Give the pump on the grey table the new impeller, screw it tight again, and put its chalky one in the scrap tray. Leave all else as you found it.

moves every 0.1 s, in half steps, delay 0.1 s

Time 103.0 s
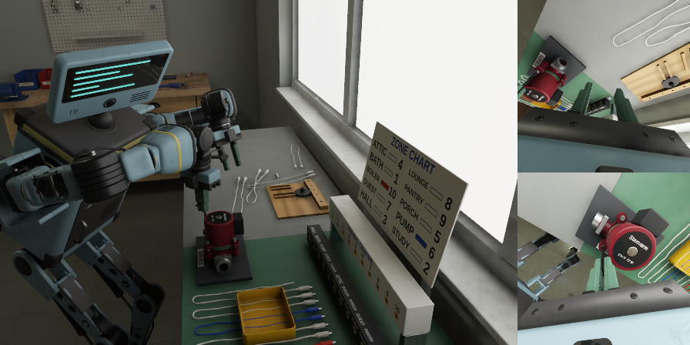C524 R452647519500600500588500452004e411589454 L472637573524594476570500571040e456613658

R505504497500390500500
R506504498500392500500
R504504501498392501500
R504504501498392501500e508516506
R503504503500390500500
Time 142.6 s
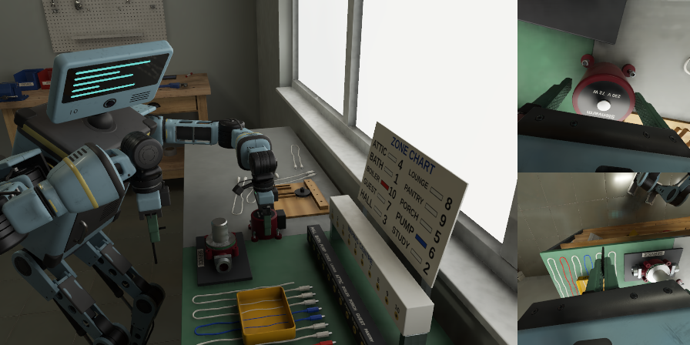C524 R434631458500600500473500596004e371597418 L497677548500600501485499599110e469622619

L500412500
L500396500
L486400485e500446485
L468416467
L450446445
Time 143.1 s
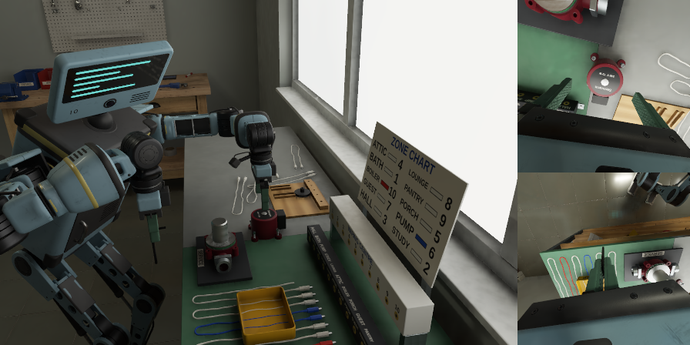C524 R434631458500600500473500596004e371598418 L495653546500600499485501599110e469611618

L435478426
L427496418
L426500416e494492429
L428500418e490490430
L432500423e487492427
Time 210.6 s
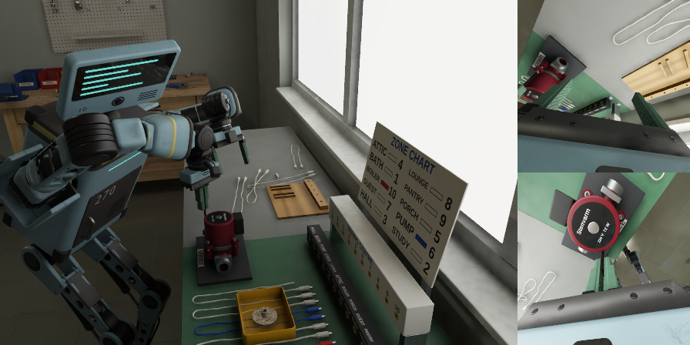C524 R452647521499600500430500429004e406570463 L473638572524594476571500570110e463607660

R507500504499616498500e489460536
R507500502499608498500
R505500503499566498500
R502500501500524500500
hold
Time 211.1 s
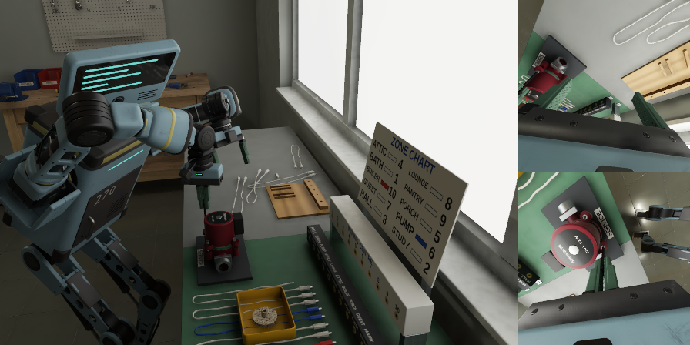C524 R453647522500600500401500515004e404562471 L473638572524594475571500570110e463607660

hold
R500494500
R499488498501490498500e501512479
R497490497500450500500e517556448
R495498495500408500500e528580443
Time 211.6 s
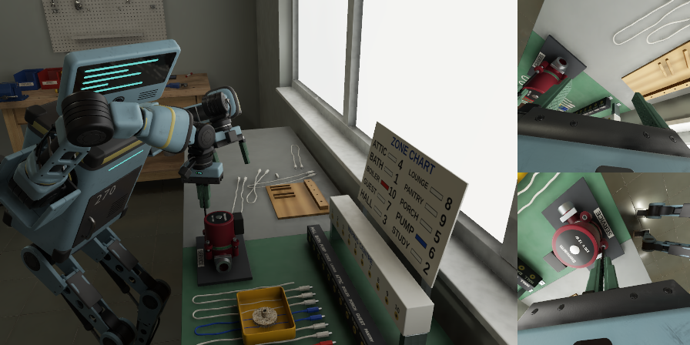C524 R453645522500600500401500514004e403563469 L473638572524594475571500570110e463607660

R498502494500388500500
R497500497500384500500
R496500499498384501500
R497500497498384501500
R499502496500384500500
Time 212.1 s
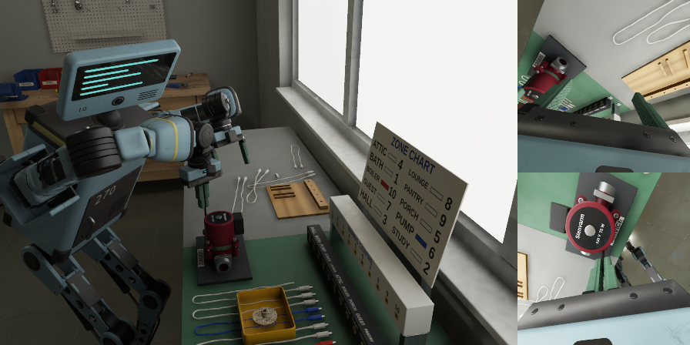C524 R452645521500600500435500424004e408578458 L473638572524594475571500570110e463607660

R501502496500384500500e505524488
R501500496500384500500
R501500496500384500500
R503502495500384500500
R503502497500384500500e505520497
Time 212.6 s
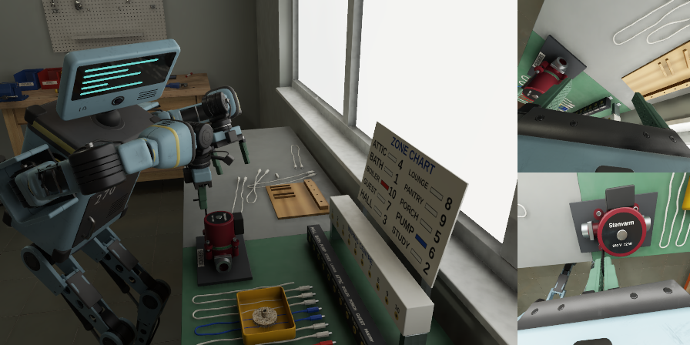C524 R452645520500600500538500408004e410586455 L473638572524594475571500570110e463607660

R504500499500384500500
R502500499500384500500e506516500
R502500499498386501500e505506503
R504500501500392500500
R505502503501390502500
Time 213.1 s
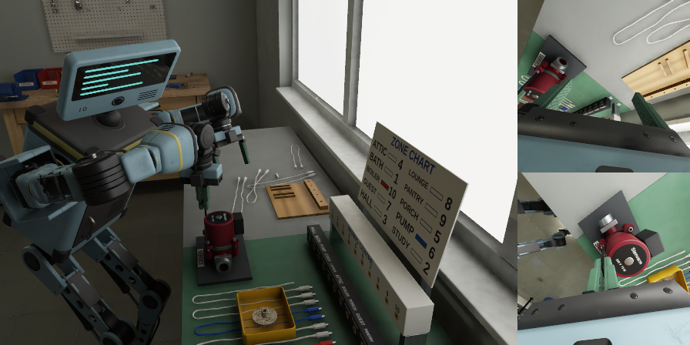C524 R453645519500600500600500491004e411590454 L473638572524594475571500570110e463607660

R502502501501386502500e507516502
R503500503500384500500
R501500504500384500500
R501502504500382500500
R501500502500384500500e504514501
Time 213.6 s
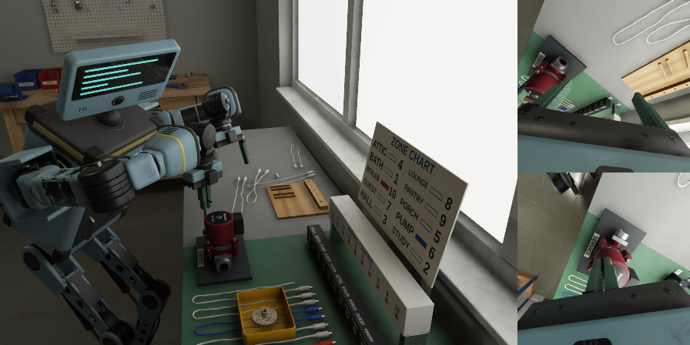C524 R454645520500600500555500584004e413596455 L473638572524594476571500570110e463607660

R499500502500382500500
R499502504500386500500
R499502502500424500500
R500504500500470500500
R500508500
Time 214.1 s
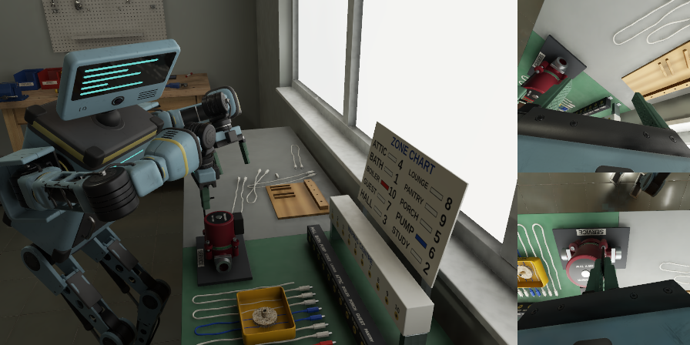C524 R454645521500600500461500592004e414600455 L473638572524594475571500570110e463607660

R500510500
R500510500
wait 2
R502506501
R503502503500500500500
hold
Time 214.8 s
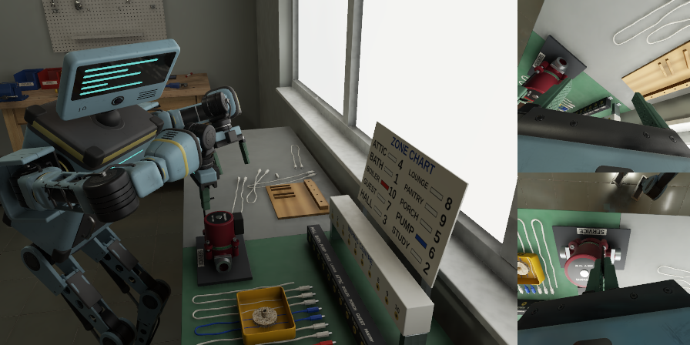C524 R454646521500600500458500591004e415600455 L473638572524594476571500570110e463607660

R499502502500500500500
R496500501e498490501
R494500500e498492499
R495500497
R497500495
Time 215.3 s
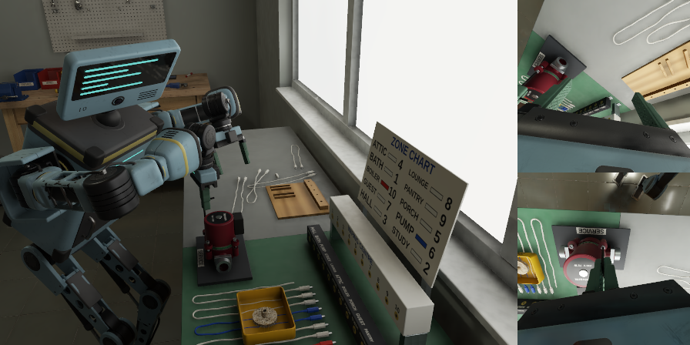C524 R454646522501600500458501591004e414599455 L473638572524594475571500570110e463607660

R498502494
R501502496
R506502498
R506502500
R505502503
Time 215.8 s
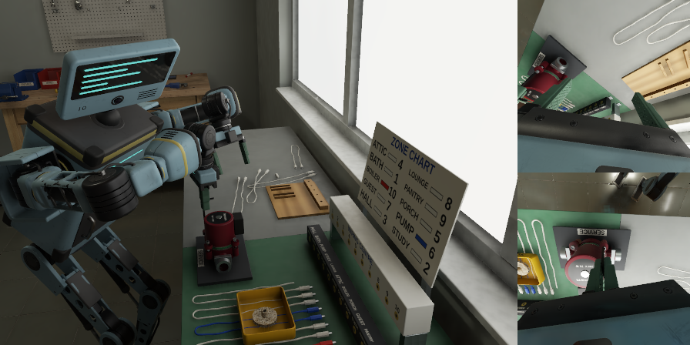C524 R454646521500600500458500591004e414600455 L473638572524594475571500570110e463606660

R501502504
R499502504
R497502505
R496502501
hold
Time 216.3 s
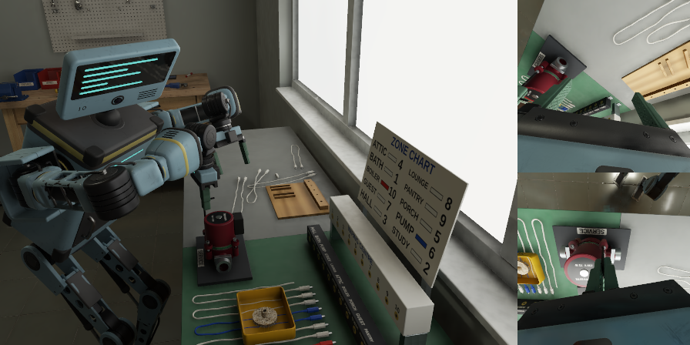C524 R454646521500600500458500591004e415599455 L473638572524594476571500570110e463606660

R499500496
hold
hold
R501502498
hold
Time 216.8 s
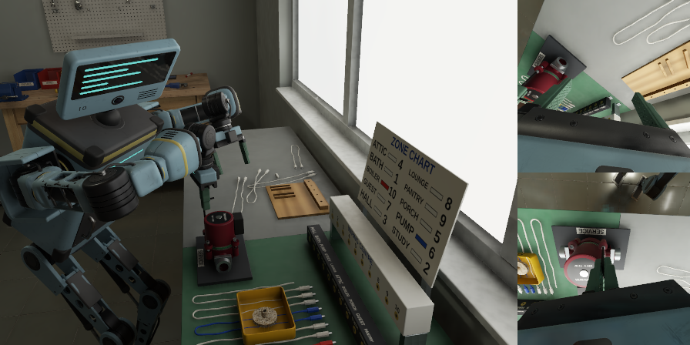C524 R454646521500600500458500591004e414600455 L473638572524594475571500570110e463606660

R500502500
R498504501
R498506501
R499506498
hold
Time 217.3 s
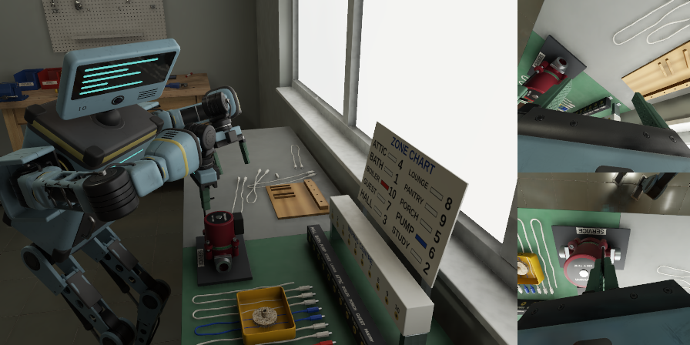C524 R454646521501600500458500591004e414600455 L473638572524594475571500570110e463606660

hold
hold
R501500498498548501500
R503502497498598501500
R503502495500616500500e496484499
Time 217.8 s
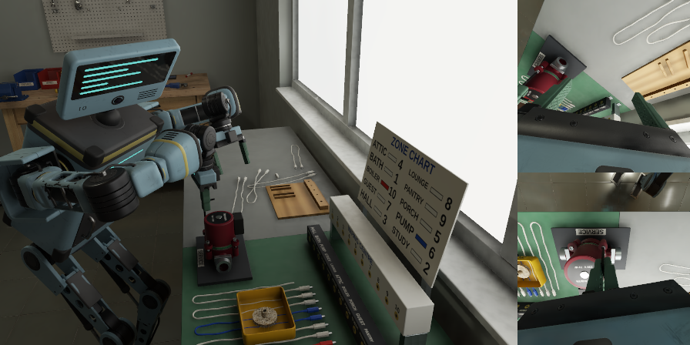C524 R454647521500600500471500596004e414600455 L473638572524594475571500570110e463606660

R501500496499616498500
R501500496499616498500
R499500496499618498500e494478500
R499500496499618498500
R499500496499616498500
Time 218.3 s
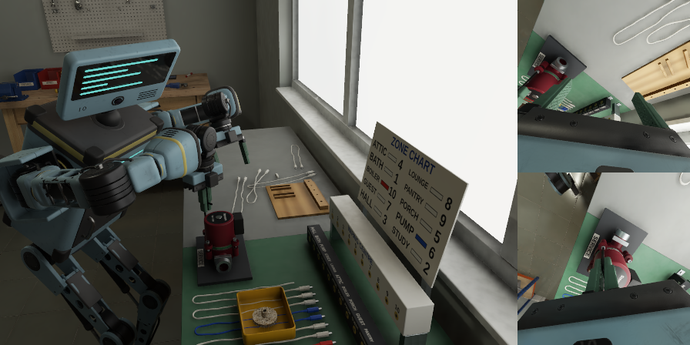C524 R454647520499600500573501569004e413595455 L473638572524594476571500570110e463607660

R498500499499616498500
R498500499499618498500e492476500
R498500501499618498500
R498500501499616498500
R499500502499616498500
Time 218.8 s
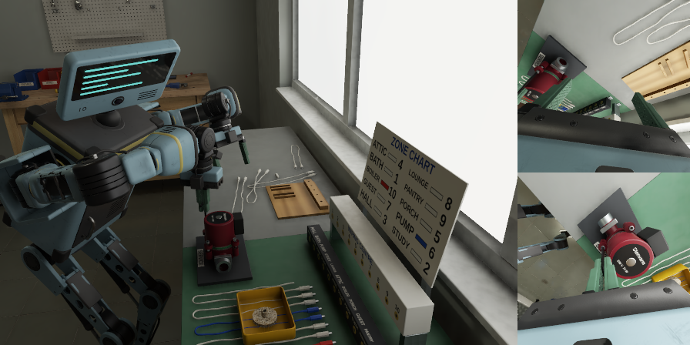C524 R453647519499600500594501465004e411590454 L473638572524594476571500570110e463607660

R499500504499618498500e494472508
R499500504497616497500
R500500506497616497500
R502500506499618498500e492470510
R503500505499616498500
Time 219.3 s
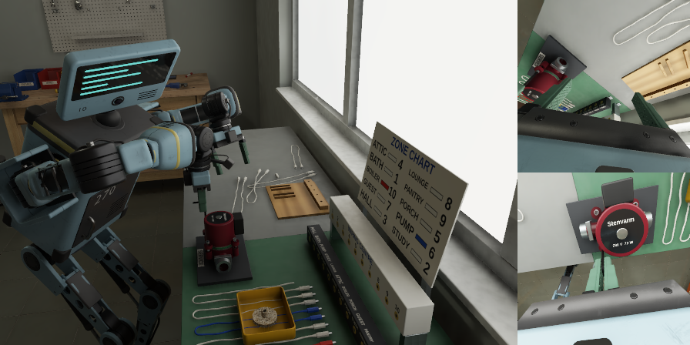C524 R452647520499600500511500401004e410584456 L473638572524594475571500570110e463607660

R503500505499616498500
R505500505499616498500
R505498505499616498500e493466519
R505498503499618498500
R507498502499616498500
